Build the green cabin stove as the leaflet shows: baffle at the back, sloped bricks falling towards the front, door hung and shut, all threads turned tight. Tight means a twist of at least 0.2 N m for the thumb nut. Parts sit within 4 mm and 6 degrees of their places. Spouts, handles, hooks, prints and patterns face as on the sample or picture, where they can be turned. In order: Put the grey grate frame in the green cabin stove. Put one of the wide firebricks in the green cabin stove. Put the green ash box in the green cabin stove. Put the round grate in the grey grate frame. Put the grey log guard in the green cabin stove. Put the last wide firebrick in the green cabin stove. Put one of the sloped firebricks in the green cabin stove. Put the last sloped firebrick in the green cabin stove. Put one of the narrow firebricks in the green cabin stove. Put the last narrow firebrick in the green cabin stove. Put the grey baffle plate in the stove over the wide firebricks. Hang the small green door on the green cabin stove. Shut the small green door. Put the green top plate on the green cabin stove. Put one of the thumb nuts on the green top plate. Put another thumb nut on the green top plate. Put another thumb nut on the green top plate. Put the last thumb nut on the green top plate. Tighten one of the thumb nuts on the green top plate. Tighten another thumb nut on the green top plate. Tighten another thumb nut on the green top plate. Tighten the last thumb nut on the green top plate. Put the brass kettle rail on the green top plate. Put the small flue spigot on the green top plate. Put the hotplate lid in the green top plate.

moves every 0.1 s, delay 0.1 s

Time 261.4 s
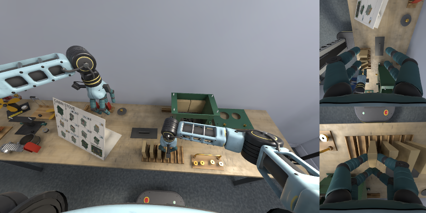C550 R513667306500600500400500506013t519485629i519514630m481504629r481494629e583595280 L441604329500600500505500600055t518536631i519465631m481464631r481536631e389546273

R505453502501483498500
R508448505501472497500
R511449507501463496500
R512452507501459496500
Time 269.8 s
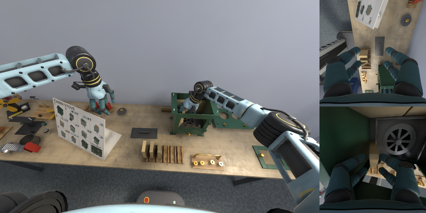C550 R538648351471596498596529496028t518478631i519522631m481522630r481478630e590580286 L441604329500600500505500600055t518536631i519465631m481464631r481536631e389546272

R498495499504501523500
R498492499504501527500m500499500
R496490500504501527500
R494491500503501523500r500501501
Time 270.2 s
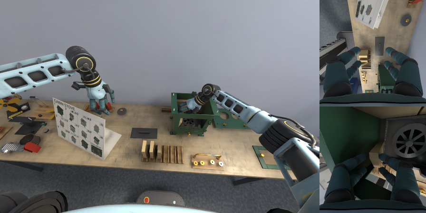C550 R537647351447585501585553496027t518478631i519522631m481523631r481477630e594584281 L441604329500600500505500600055t518536631i519465631m481464631r481536631e389546272

R495494499502501515500
R498493499
R505482498500500500500
R511467498499500494500
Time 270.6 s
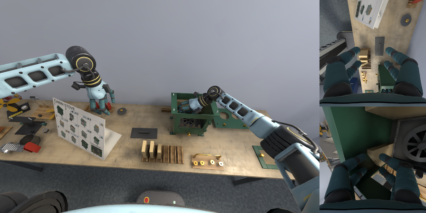C550 R535644351434575504575567497027t518478631i519522631m481522631r481478631e596587278 L441604329500600500505500600055t518536631i519465631m481464631r481536631e389546272

R513450497499500483500
R510442495497503473500
R501449489495513471500
R493463483494525474500
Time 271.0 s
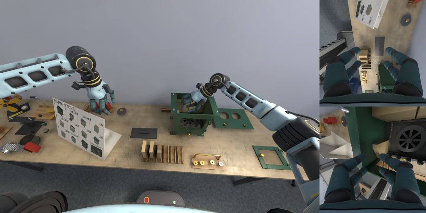C550 R539628351450587503587550494027t518478631i519522631m481522631r481478631e600579280 L441604329500600500505500600055t518536631i519465631m481464631r481536631e389546273

R485481477494535482500
R482494474495540490500 L500499499
R480503473495543495500
R479507473496543497500
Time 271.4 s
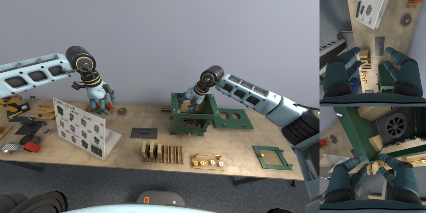C550 R535622343473595513585530456027t518478631i519522631m481522631r481478631e603571281 L441604329500600500505500600055t518536631i519465631m481464631r481536631e389546273

R478508474496544497500
R477509474495544497500
R478510475495544498500
R478511475495544499500
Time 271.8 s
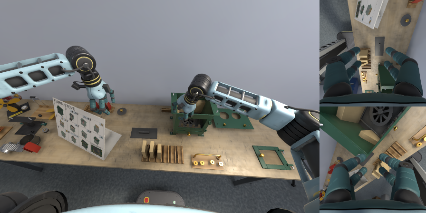C550 R527625335485597519552524418027t518478631i519522631m481522631r481478631e601572282 L441604329500600500505500600055t518536631i519465631m481464631r481536631e389546273

R478512476496544499500
R478512476496544500500
R479513477495544501500
R479514478495544502500
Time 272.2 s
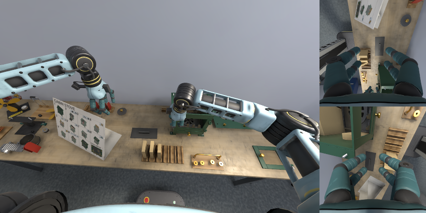C550 R521628328495598519510520402027t518478631i519522631m481522631r481478631e593576285 L441604329500600500505500600055t518536631i519465631m481464631r481536631e389546273

R479516479495543502500
R479517479496543502500
R480518480496543503500
R480518480496544504500
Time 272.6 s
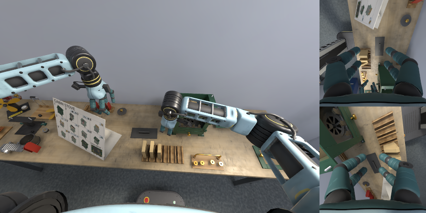C550 R514634321502599514460514410027t518478631i519522631m481522631r481478631e585582287 L441604329500600500505500600055t518536631i519465631m481464631r481536631e389546273

R480518481496544504500
R480518481496544504500
R480519481496543504500
R481520481496543504500
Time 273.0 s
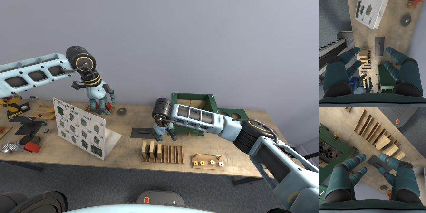C550 R506641313504600507415507447027t518478631i519522631m481522631r481478631e577590285 L441604329500600500505500600055t518536631i519465631m481464631r481536631e389546273

R481521481497542504500
R483522482497539504500
R487527486498530503500
R492528491499520503500
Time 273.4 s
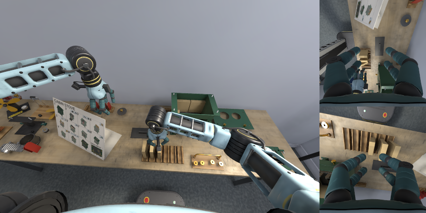C550 R500648308502600502401503488027t518478631i519522631m481522631r481478631e571597282 L441604329500600500505500600055t518536631i519465631m481464631r481536631e389546273

R497521495
R499510497500504501500
hold
hold
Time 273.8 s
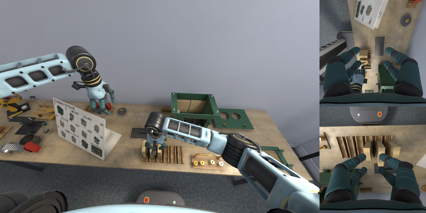C550 R497656306500600500400500506027t518478631i519522631m481522631r481478631e569601279 L441604329500600500505500600055t518536631i519465631m481464631r481536631e389546273

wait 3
R509512501
R515523502500499500500
R516528502
R511526501
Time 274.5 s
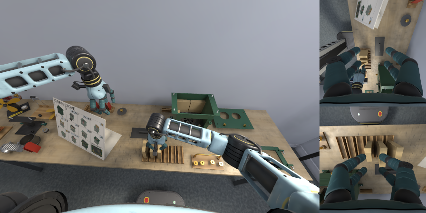C550 R500659306501600500400501506027t518478631i519522631m481522631r481478631e571602278 L441604329500600500505500600055t518536631i519465631m481464631r481536631e390546273

R506522500
R502519499
R501513499
hold
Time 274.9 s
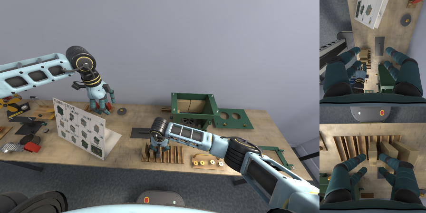C550 R502668307501600500400501505027t518478631i519522631m481522631r481478631e571604276 L441604329500600500505500600055t518536631i519465631m481464631r481536631e389546273

hold
hold
hold
hold
Rt500505500i500496500m500495500r500506499
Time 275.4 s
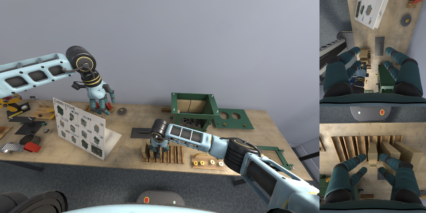C550 R502669307501600500400501505027t518478631i519522631m481522631r481478631e571604276 L441604329500600500505500600055t518536631i519465631m481464631r481536631e389546273

hold
Ri500496500m500495500r500506500
Rt500505500i500496500m500495500r500505500
Ri500496500m500495500r500504500
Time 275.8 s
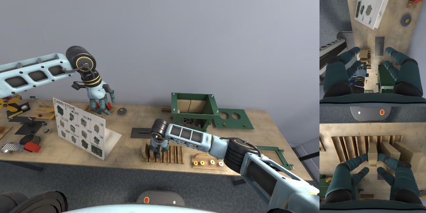C550 R502669307501600500400501505019t518483631i519518631m481518631r481484631e571604276 L441604329500600500505500600055t518536631i519465631m481464631r481536631e389546273

Rt501500500i500501500m500495500r500505500
Rm500495500r500505500
Rt500502500i500498500m500499500r500501500
Rt500513495i500481493m500484492r500515492
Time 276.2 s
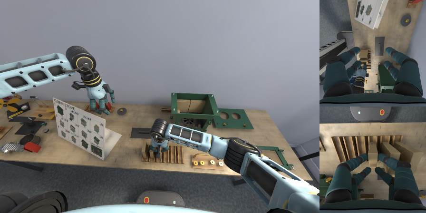C550 R502669307501600500400501505019t519483631i519519631m481512631r481489631e571604276 L441604329500600500505500600055t518536631i519465631m481464631r481536631e389546273

Rt500524489i500466482m500470481r500529481
Rt500529483i500458471m500464472r500536472
Rm500469476r500531476
R501496499m500469476r500531476
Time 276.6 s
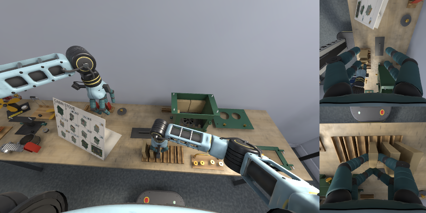C550 R502669307501600500400501505013t519487630i519516631m481505628r481496627e571604275 L441604329500600500505500600055t518536631i519465631m481464631r481536631e389546273

R501491499
R501483499
R501475499500499500500
R504464501500493501500
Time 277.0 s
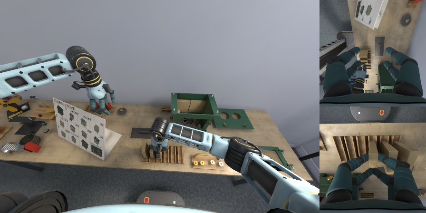C550 R502667307500600500400500505013t519487630i519516631m481505628r481496627e572604276 L441604329500600500505500600055t518536631i519465631m481464631r481536631e389546273

R508454505499484502500
R513448510499473502500
R518448513498464503500
R520450516498459503500
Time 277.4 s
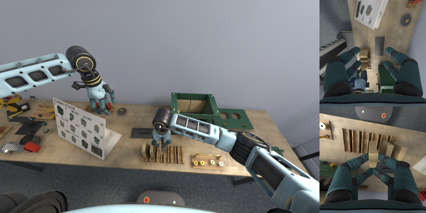C550 R505650309498600500401498484013t519487630i519516631m481505628r481496627e576599279 L441604329500600500505500600055t518536631i519465631m481464631r481536631e389546273

R521452516498457503500
R520452517498456503500
R520453517497456503500
R520453517497456502500
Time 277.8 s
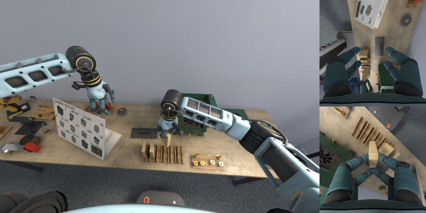C550 R511634315495600495422494438013t519487630i519516631m481505628r481496627e582589284 L441604329500600500505500600055t518536631i519465631m481464631r481536631e389546273

R521454516496456502500e508464513
R520453516496456502500e507454515
R520454516496457501500e505449514
R522456517496457501500t500527485i500458470e503450511
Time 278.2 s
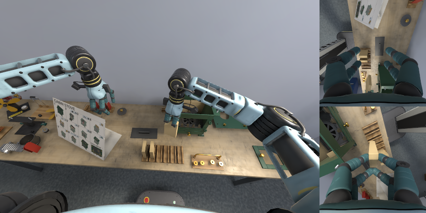C550 R518618321497599489464488407013t519487630i519516631m481505628r481496627e585577289 L441604329500600500505500600055t518536631i519465631m481464631r481536631e389546273

R524460518496457500500e501449508
R528465519496456500500e500452505 Le501502502
R531471520496456499500e499457502 Le501503502
R535477521496456498500e499467500
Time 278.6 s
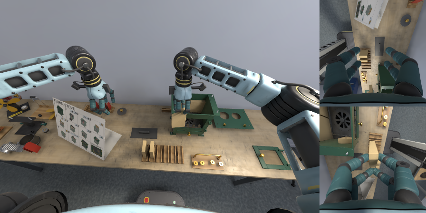C550 R526605328504599484515483402013t519487630i519516631m481505628r481496627e586560292 L441604329500600500505500600055t518536631i519465631m481464631r481536631e389546272

R538483522497456498500e500474499
R541488524497456497500e500478498
R543492524497456497500e501483498
R545494525497457496500
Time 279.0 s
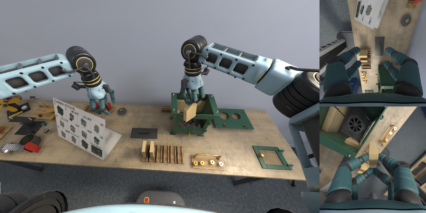C550 R539599336515598485561479424013t519487630i519516631m481505628r481496627e587549291 L441604329500600500505500600055t518536631i519465631m481464631r481536631e389547272

R546495524498457496500
R546496524498457496500
R544497523498458496500
R538501520498463497500
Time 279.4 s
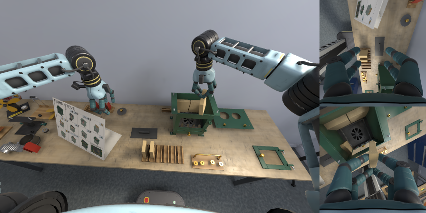C550 R555597345525596492589474464013t519487630i519516631m481505628r481496627e589546290 L441604329500600500505500600055t518536631i519465631m481464631r481536631e389547272

R529508514499472497500
R518511509500482498500
R509509503500491499500
hold
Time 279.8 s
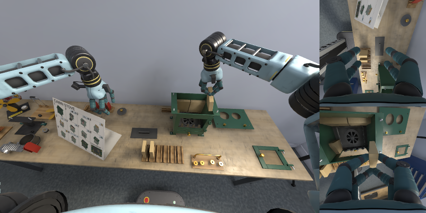C550 R564599351529596498595471492013t519487630i519516631m481505628r481496627e592546289 L441604329500600500505500600055t518536631i519465631m481464631r481536631e389547272

hold
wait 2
R501499499
hold
hold
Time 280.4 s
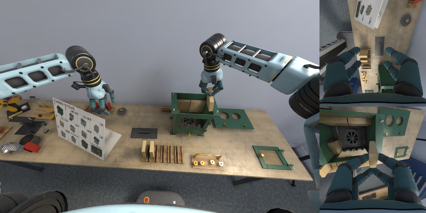C550 R564601351529596499595471495013t519487630i519516631m481505628r481496627e592547288 L441604329500600500505500600055t518536631i519465631m481464631r481536631e389547272

hold
hold
hold
R500499498
hold
R500499498t500526486i500458469
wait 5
R501511498498500498500
R501523498496500497500
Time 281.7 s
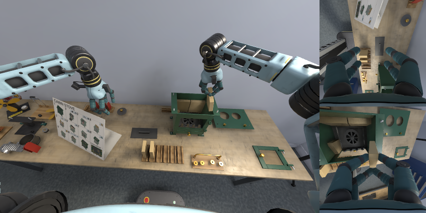C550 R564601351529596499595471495013t519487630i519516631m481505628r481496627e592547288 L441604329500600500505500600055t518536631i519465631m481464631r481536631e389547272

R501532497
R500534497498500498500
R501536495
R501538495
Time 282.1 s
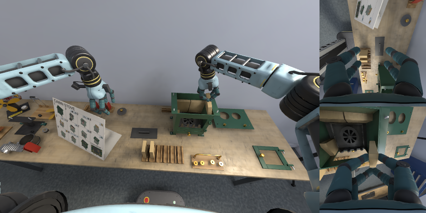C550 R565610351532595495595468496013t519487630i519516631m481505628r481496627e590551290 L441604329500600500505500600055t518536631i519465631m481464631r481536631e389547272

R502541496500500500500
R502544497
R502546498
R501546498
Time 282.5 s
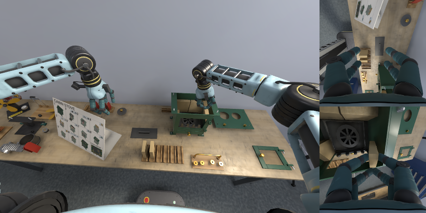C550 R565626350533594494594467496013t519487630i519516631m481505628r481496627e590557290 L441604329500600500505500600055t518536631i519465631m481464631r481536631e389547272

R502540498
R502532498
R503523498
R503518498
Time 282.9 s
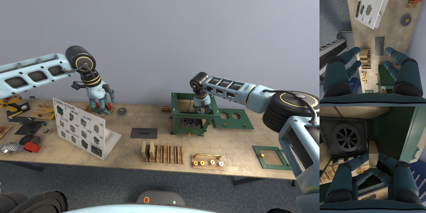C550 R565639350533594494594467496013t519487630i519516631m481505628r481496627e587564291 L441604329500600500505500600055t518536631i519465631m481464631r481536631e389547272

R502514498
R502511498
R501509499
R501509499
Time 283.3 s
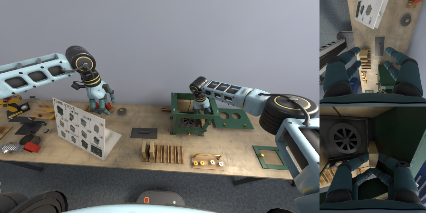C550 R566645349533594494594467496013t519487630i519516631m481505628r481496627e587567291 L441604329500600500505500600055t518536631i519465631m481464631r481536631e389547272

R501509499
R501509498
hold
R501504498
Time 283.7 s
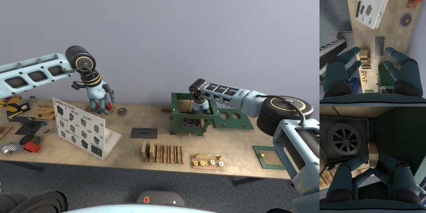C550 R566648350533594495594467496013t519487630i519516631m481505628r481496627e586568291 L441604329500600500505500600055t518536631i519465631m481464631r481536631e389547273

hold
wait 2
R502500499500500500500
hold
hold
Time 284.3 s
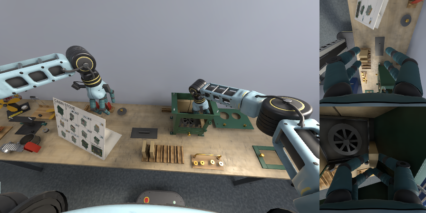C550 R566648350533594496594467496013t519487630i519516631m481505628r481496627e586569291 L441604329500600500505500600055t518536631i519465631m481464631r481536631e389547273

hold
R501499499500500500500
hold
Rm500470476r500530476
Rm500471476r500529476
Ri500458468
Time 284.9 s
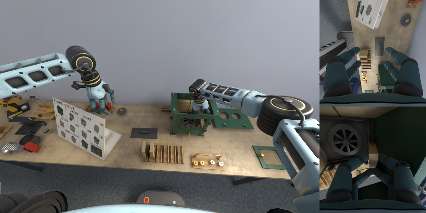C550 R566648350533594496594467497013t519487630i519516631m481505628r481496627e585568291 L441604329500600500505500600055t518536631i519465631m481464631r481536631e389547273

Rm500472476r500528476
Rr500527476
Rm500473476
Rt500521490i500464477m500479483r500521483
Rt500508497i500484494m500495495r500505495
Rt500499500i500501500m500507501r500493501
Rt500497500i500503500m500509502r500491502
Rt500496500i500505500m500511502r500490502
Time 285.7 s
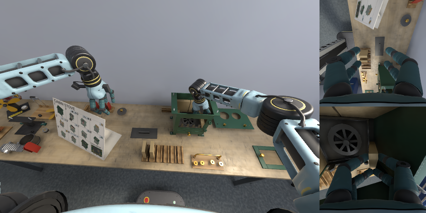C550 R566648350533594496594467497016t519485630i519518631m481508626r481493626e586568291 L441604329500600500505500600055t518536631i519465631m481464631r481536631e389547273

Rt500494500i500506500m500513503r500487503
Rt500494500m500511503r500489503
Rt500497501i500501500r500491503
Rm500504502
